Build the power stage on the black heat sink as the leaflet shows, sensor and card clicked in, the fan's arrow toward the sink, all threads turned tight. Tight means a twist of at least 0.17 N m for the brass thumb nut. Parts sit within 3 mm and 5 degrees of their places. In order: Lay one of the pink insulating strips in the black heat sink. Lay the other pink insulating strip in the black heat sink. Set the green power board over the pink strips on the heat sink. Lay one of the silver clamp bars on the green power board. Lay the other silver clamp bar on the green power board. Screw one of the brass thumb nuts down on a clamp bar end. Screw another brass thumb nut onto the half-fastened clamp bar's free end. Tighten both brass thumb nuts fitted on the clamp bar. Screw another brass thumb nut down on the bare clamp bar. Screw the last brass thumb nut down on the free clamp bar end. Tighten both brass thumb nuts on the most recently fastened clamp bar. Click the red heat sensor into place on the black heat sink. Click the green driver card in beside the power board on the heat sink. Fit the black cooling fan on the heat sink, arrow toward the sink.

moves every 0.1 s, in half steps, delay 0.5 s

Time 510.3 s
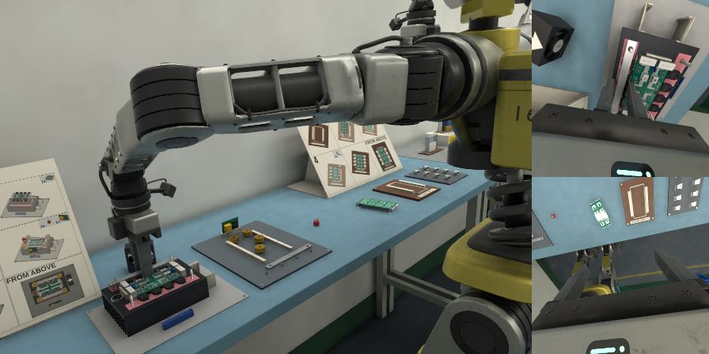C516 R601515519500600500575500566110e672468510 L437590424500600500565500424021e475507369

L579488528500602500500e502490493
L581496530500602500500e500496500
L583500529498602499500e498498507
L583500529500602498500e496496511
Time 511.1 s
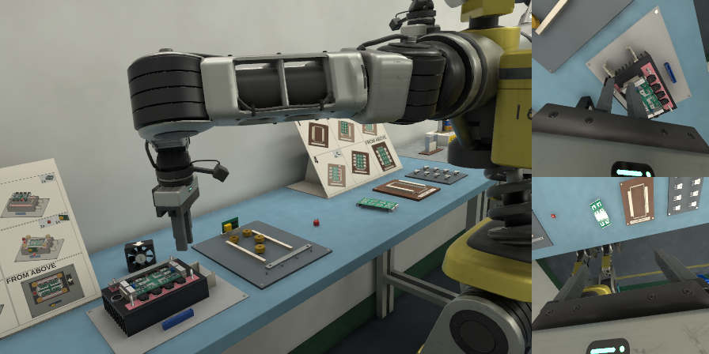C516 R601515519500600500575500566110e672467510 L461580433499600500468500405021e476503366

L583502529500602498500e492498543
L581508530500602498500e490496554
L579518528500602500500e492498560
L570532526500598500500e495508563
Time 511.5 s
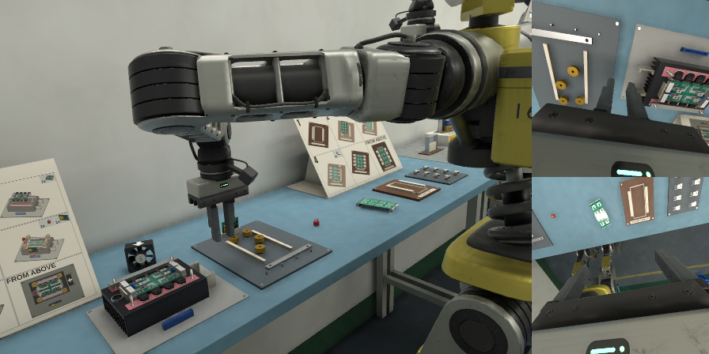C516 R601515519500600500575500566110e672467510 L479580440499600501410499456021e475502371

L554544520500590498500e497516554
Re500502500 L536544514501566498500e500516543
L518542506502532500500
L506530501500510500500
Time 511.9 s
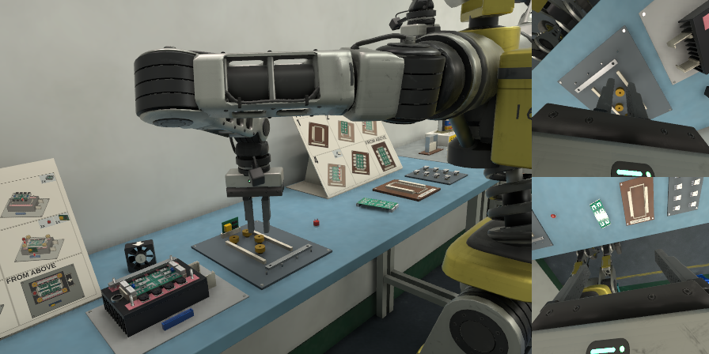C516 R601515519500600500575500566110e672467510 L497582446500600501405499533021e473502383

hold
hold
hold
L498516499
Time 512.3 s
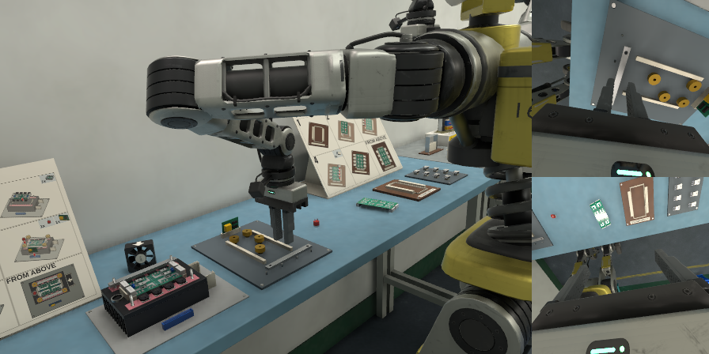C516 R601515519500600500575500566110e672468510 L506592449500600500432500573021e473506393

L498532499
L500532498
L500520500
L500514500
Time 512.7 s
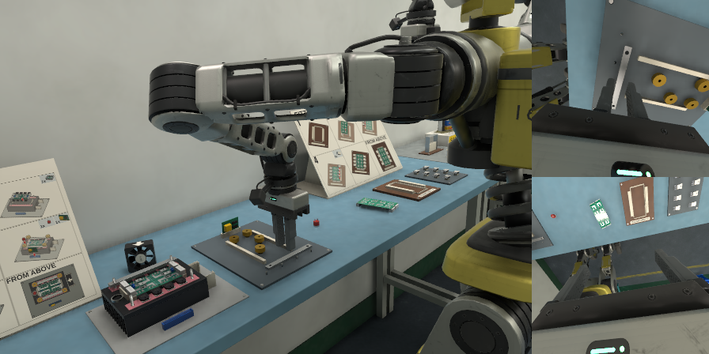C516 R601515519500600500575500566110e672468510 L506593449501600500433500574021e473506394

L500510500
hold
hold
hold
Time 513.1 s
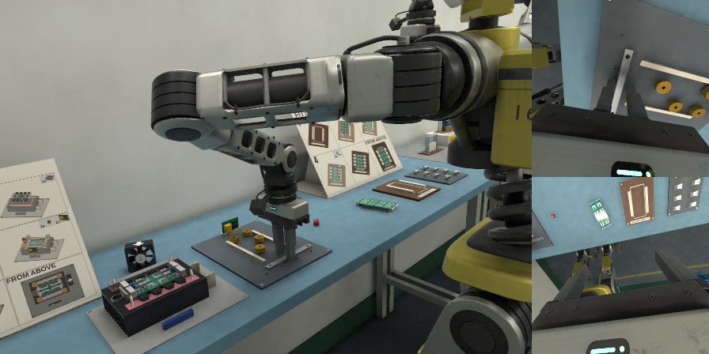C516 R601515519500600500575500566110e672468510 L506599449501600500433500574021e473510395

L500500500500500500485
hold
hold
hold
L500486500
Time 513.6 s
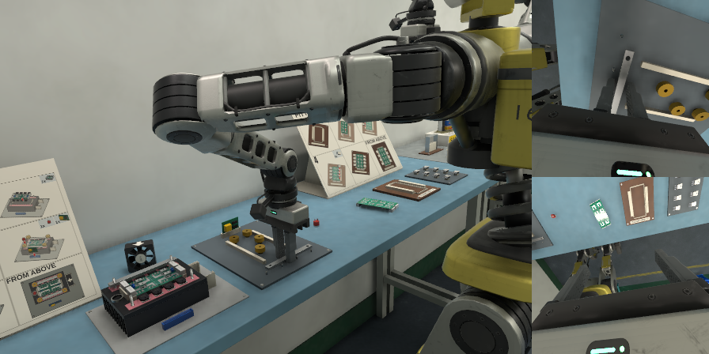C516 R601515519500600500575500566110e672468510 L506601449501600500433500574021e473510395

L500462500
L490436492
L471416480
L448420461500502500500e505460419
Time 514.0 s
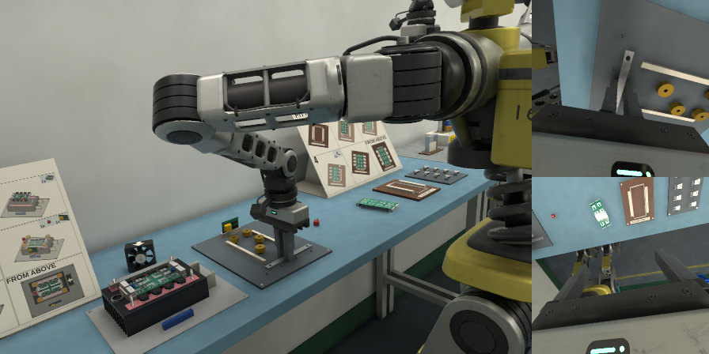C516 R601515519500600500575500566110e672468510 L506601449501600500433500574011e473510395

L422444442e513474398
L405470430e521494388
L398488426
L398498426499502502500
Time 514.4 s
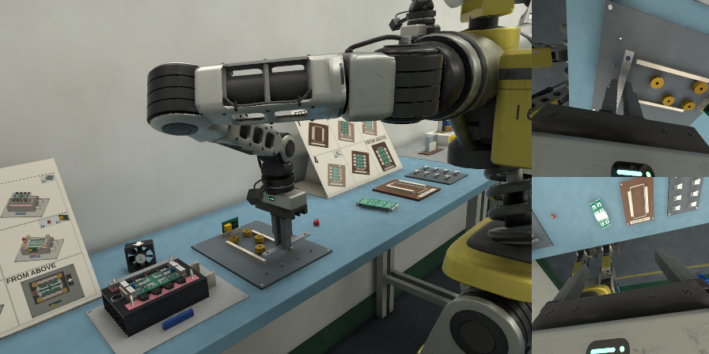C516 R601515519500600500575500566110e672468510 L504590448500600501433500574011e473507391

L398502426
L398502428
L403502429
L413504437500502500500
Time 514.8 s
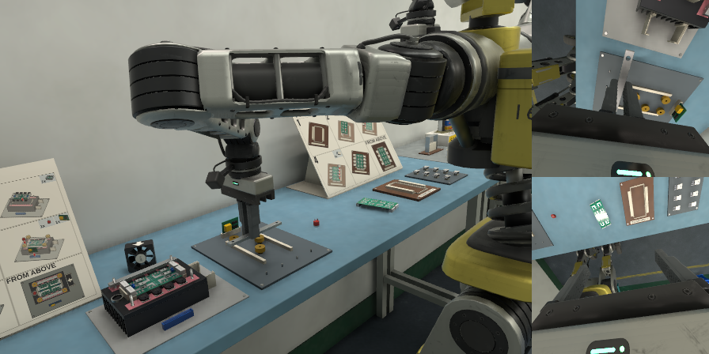C516 R601515519500600500575500566110e672468510 L483579433501600501433500575011e477502364

L428508447
L445514460
L463518474499500502500
L481516488
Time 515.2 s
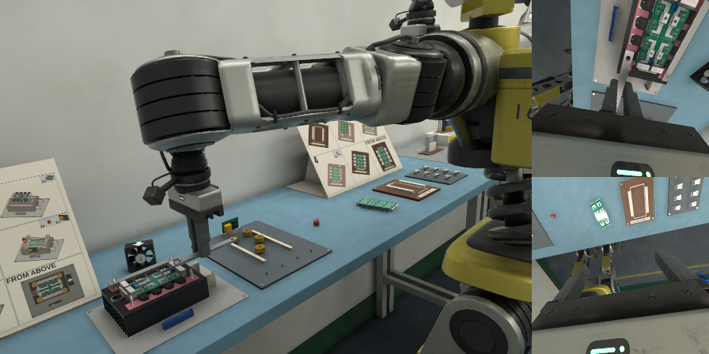C516 R601515519500600500575500566110e672468510 L461580417500600501434500575011e483505351

L493508498
hold
L500500500
hold
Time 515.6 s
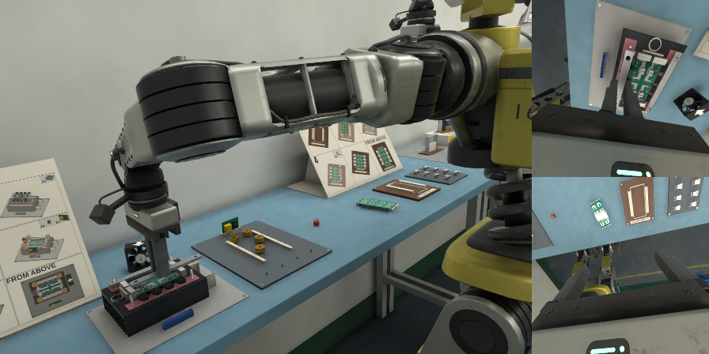C516 R601515519500600500575500566110e672468510 L449583407501600500435500576011e484506348

L500502500
L500504500
L500508500
L502512500
L502514500
L500516500
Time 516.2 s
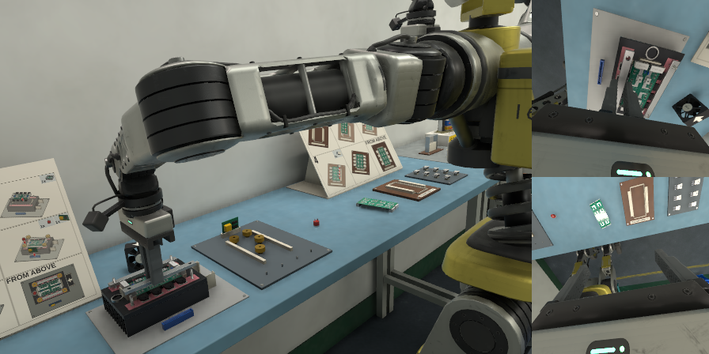C516 R601515519500600500575500566110e672468510 L448584407500600500435500576011e484506349

L500516500
L500512502
L500506502
L500502500
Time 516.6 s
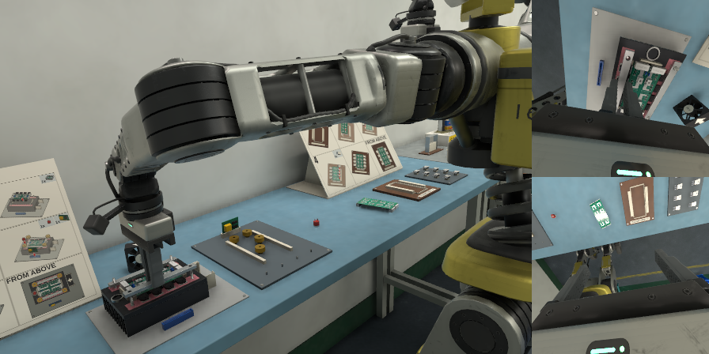C516 R601515519500600500575500566110e672468510 L448586407500600500435500576011e484507349

hold
hold
L500502500500500500511
hold
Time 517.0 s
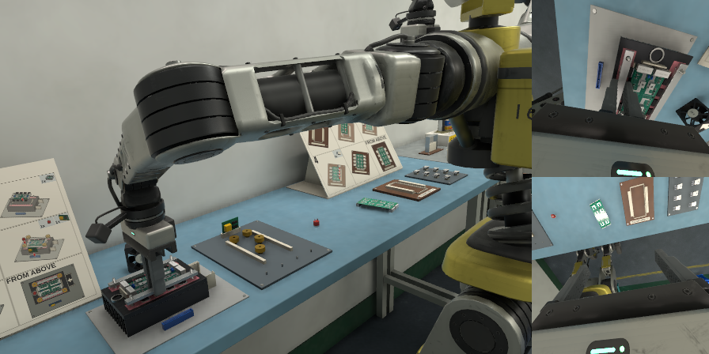C516 R601515519500600500575500566110e672468510 L448589407500600500435500576011e483507350

L500500500
hold
L500488502
L504466507500496500500
L516458525500472500500
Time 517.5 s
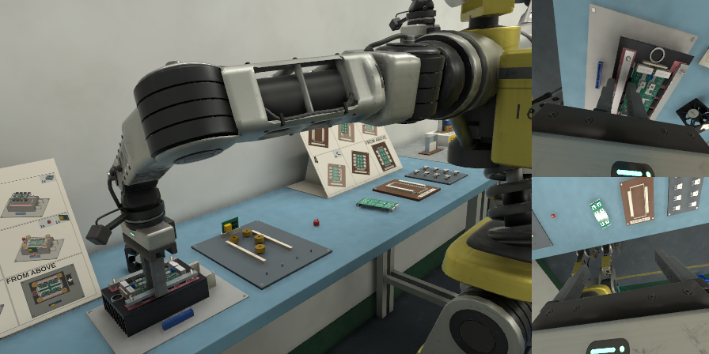C516 R601515519500600500575500566110e672468510 L448590407500600500435500576022e483507350

L532466550500432500500
L543478568500408500500
L548488573500400500500
L548494573500398500500e477488551
L549498575502398500500e477482557
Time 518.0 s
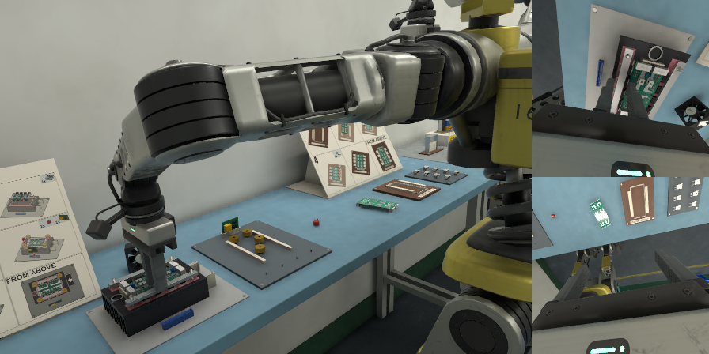C516 R601515519500600500575500566110e672468510 L449585408500600500432500573022e483506350

L549500577502396500500
L549500575500396498500
L551500574500396498500
L551500576502396500500
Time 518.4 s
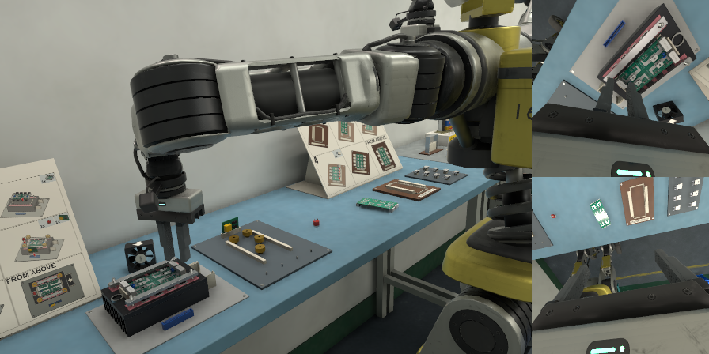C516 R601515519500600500575500566110e672467510 L458580423499600500401499513022e479505358

L551500576502396500500e490496577
L549502577500394500500e493494584
L549504577500394500500e499496581
L549510575502396500500e504506583
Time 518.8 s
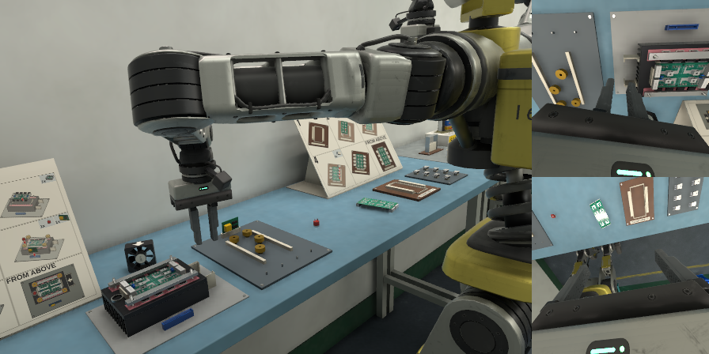C516 R601515519500600500575500566110e672468510 L469580440499600500420499440022e474503374

L545518567502400500500e508508574
L538532557502408500500
L528540541500430500500
L514536523500460500500
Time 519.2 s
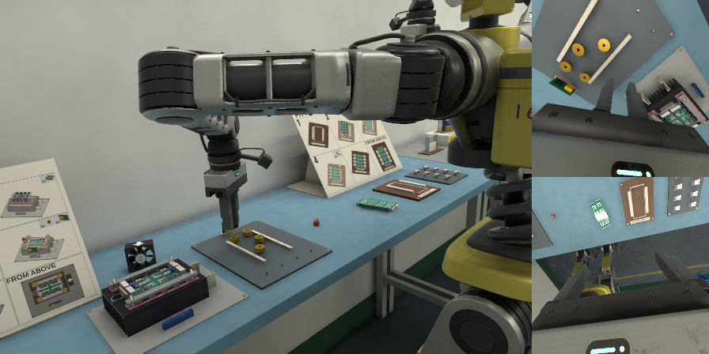C516 R601515519500600500575500566110e672468510 L481581457499600499487499401022e473502392

L506530507502484500500
L500516502
L500504500
L500500500500500500500
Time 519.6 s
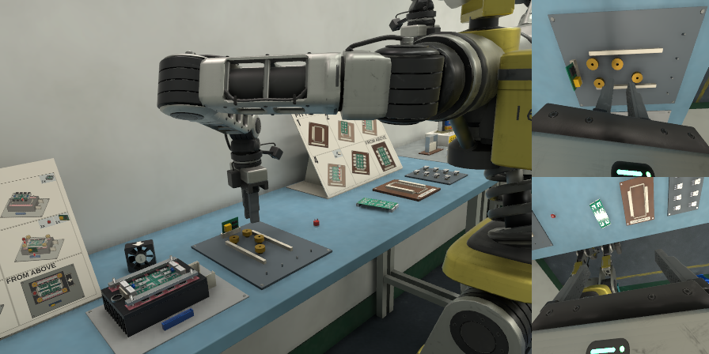C516 R601515519500600500575500566110e672468510 L489585469500600499550500413022e474504404

hold
L500500500500500500509
hold
hold
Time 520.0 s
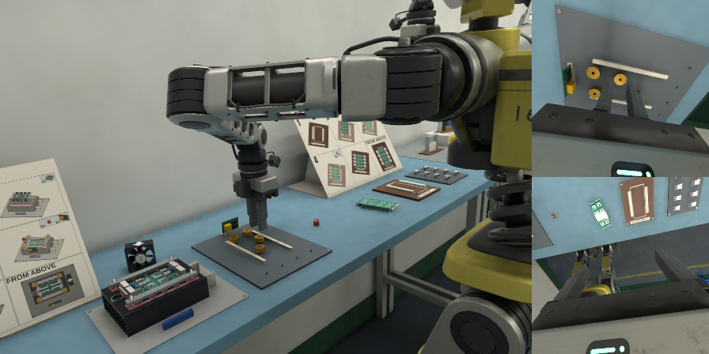C516 R601515519500600500575500566110e672468510 L491591472500600500565500424022e475508408

hold
L500508498
L500524498
L500534498
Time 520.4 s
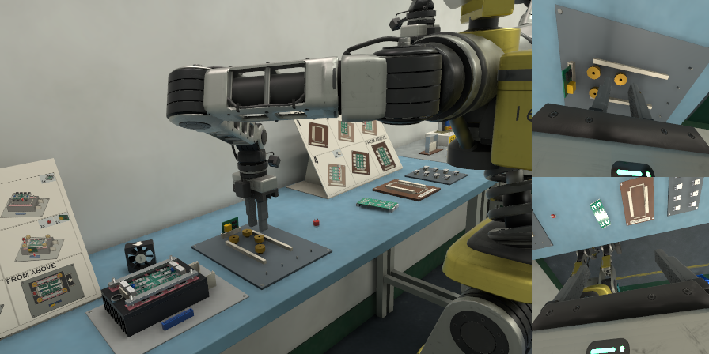C516 R601515519500600500575500566110e672468510 L491591472500600500565500424031e475508408

L500528498
L500518500
L500510500
L500506500
hold
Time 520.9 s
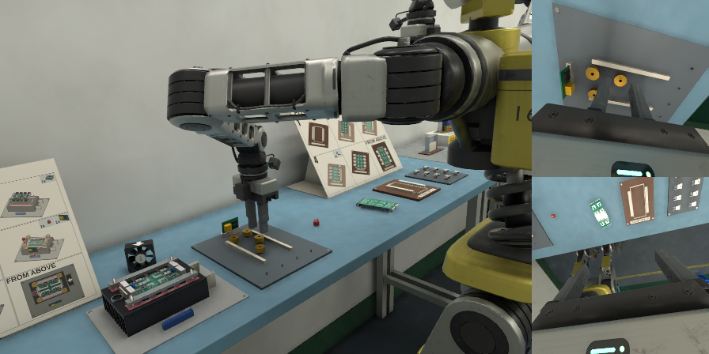C516 R601515519500600500575500566110e672468510 L491595472500600500565500424031e475510409

L500502500
hold
hold
L500500500500500500480
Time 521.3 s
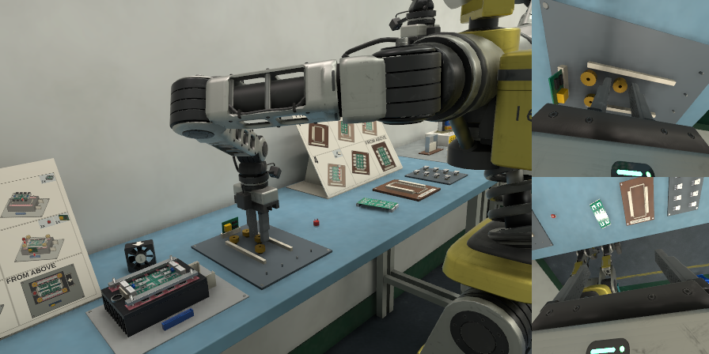C516 R601515519500600500575500566110e672468510 L491598472500600500565500424031e476512409

hold
hold
hold
L500488500
L498464499e497474495
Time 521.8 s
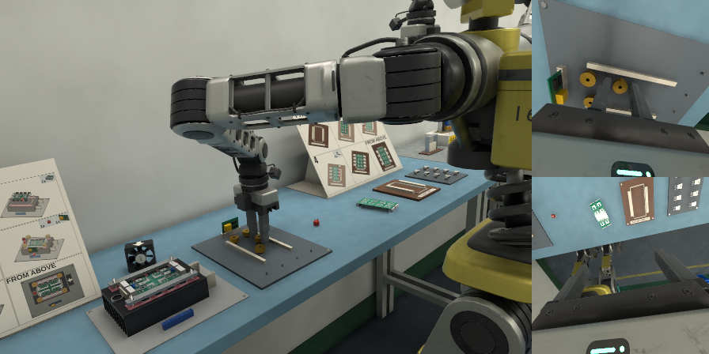C516 R601515519500600500575500566110e672468510 L491599472500600500565500424031e476512409

L490438492500494500500
L474418475500478500500
L450420456500462500500
L427442435498452500500
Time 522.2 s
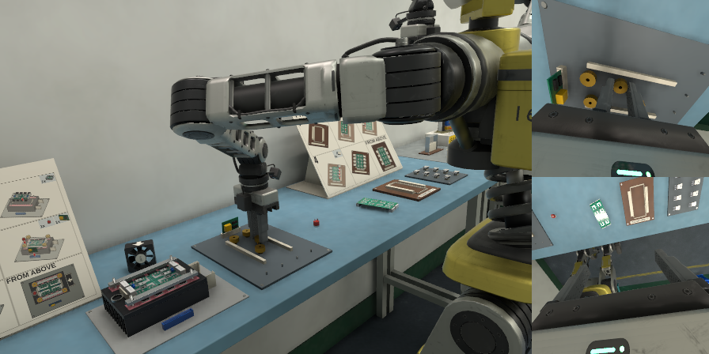C516 R601515519500600500575500566110e672468510 L491598472500600500565500424023e476512409

L412470422498448500500e494486415
L406488418500448500500e499496418
L406498416500446500500e504498423
L406502416500446500500
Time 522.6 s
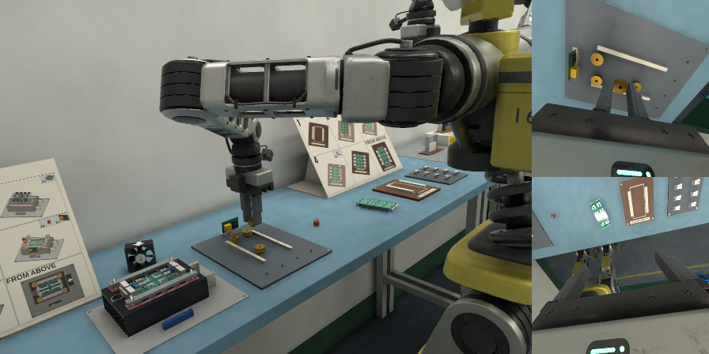C516 R601515519500600500575500566110e672468510 L485582467500600500576500435023e474503399

L404500418500446500500
L406500416498446500500
L408500417498448500500
L412502422499450502500
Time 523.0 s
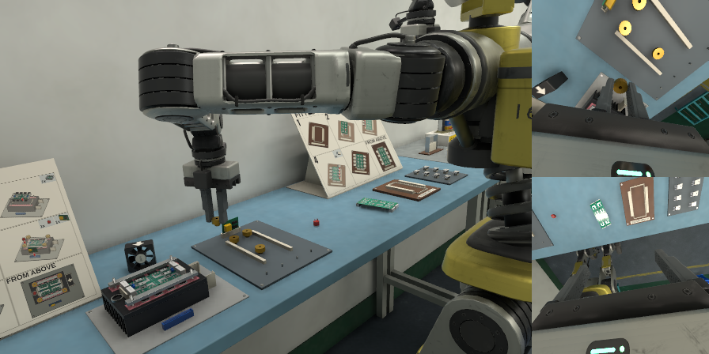C516 R601515519500600500575500566110e672468510 L465578449500600500596500471023e473502381

L419504429499454502500e505502485
L430508439500462500500e502500493
L446512453500470500500
L466520469499476502500
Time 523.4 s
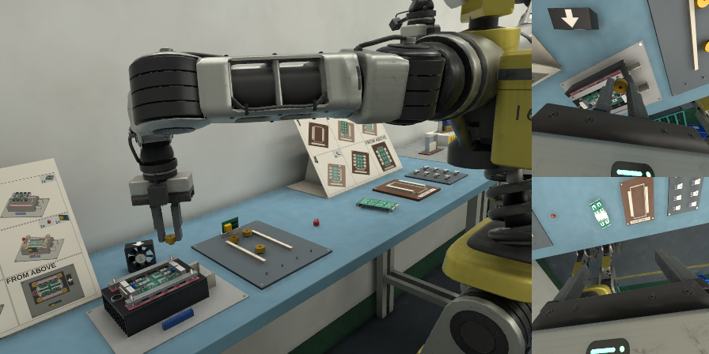C516 R601515519500600500575500566110e672468510 L444578430501600500599499511023e475504369

L482518484499484502500
L492510494
hold
hold
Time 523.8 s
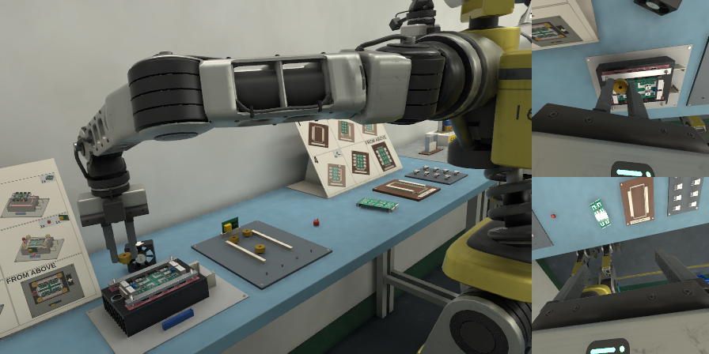C516 R601515519500600500575500566110e672468510 L429580417501600500591499541023e476505367

L500502502
L500504502
L500508500
L500510500
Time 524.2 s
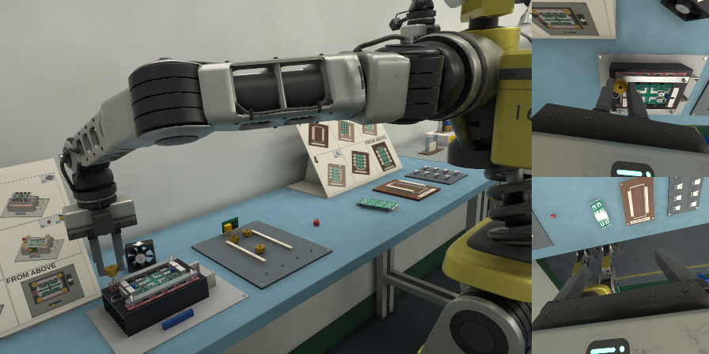C516 R601515519500600500575500566110e672468510 L426582415500600499588500547023e476506367

L500512500502500500500
L500512500502508500500
L500506502500550500500
L500504502500594500500
L500504502500614500500e500498498
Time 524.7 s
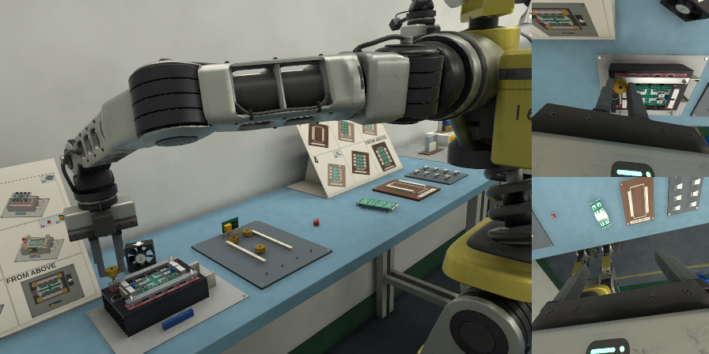C516 R601515519500600500575500566110e672468510 L426584415500600499588500547023e475506368

L500504502500620500500
L500504502500620500500
L500504502500620500500
L500504502500620498500e500500500
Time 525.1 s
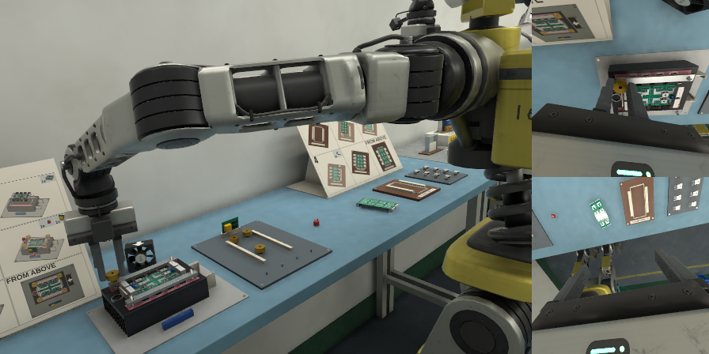C516 R601515519500600500575500566110e672468510 L426585415500600499597500523023e475507368

L500502502500620498500
L500502502500620500500
L500502502500620500500
L500502500500620500500e498498500
